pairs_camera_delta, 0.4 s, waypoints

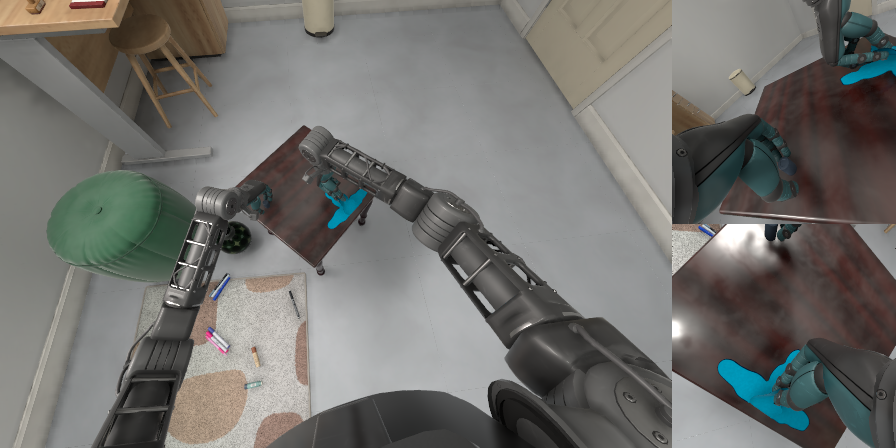R 16 -89 755, 64 60 48, -50 -16 85, 0, tips 15 38 125, 24 48 125, 6 49 126, -10 41 59. L -242 -67 759, 1 38 93, -25 90 -36, 37, tips 15 -21 125, 23 -72 126, 6 -73 125, -10 -40 66. Base. Head -15 69. Camera 1159, 0 -36 -93

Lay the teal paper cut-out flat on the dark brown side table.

R: position x=+0 y=-1 z=+0 thumb thumb_x=+1 thumb_y=+9 thumb_z=-3 index index_x=-1 index_y=-4 index_z=-1 middle middle_x=+0 middle_y=-4 middle_z=-2 ring ring_x=+0 ring_y=+0 ring_z=+0 | L: position x=+26 y=-13 z=-49 rotation rx=+3.6 ry=+7.3 rz=+4.2 grip=+1 thumb thumb_x=+0 thumb_y=+0 thumb_z=+0 index index_x=-1 index_y=-1 index_z=+0 middle middle_x=+0 middle_y=+0 middle_z=+0 ring ring_x=+0 ring_y=+0 ring_z=+0 | base forward=+0 left=+0 turn_left=+0.0
